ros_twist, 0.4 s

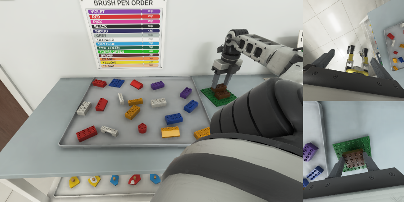R 179 -723 55, 0 0 -100, -56 -83 0, 57. L 374 153 388, 0 0 -100, 0 -100 0, 110. Base. Head -53 41. Camera 91 -68 446, 46 -61 -65, -80 -60 0

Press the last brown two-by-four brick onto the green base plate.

right_twist: {linear: {x: -0.004, y: 0.004, z: -0.019}, angular: {x: 0.00, y: 0.00, z: 0.00}}
right_gripper: {position: 0.055}
left_twist: {linear: {x: 0.000, y: 0.000, z: 0.000}, angular: {x: 0.00, y: 0.00, z: 0.00}}
left_gripper: {position: 0.110}
cmd_vel: {linear: {x: 0.000, y: 0.000}, angular: {z: 0.000}}
head: {pan: 0.00, tilt: 0.00}
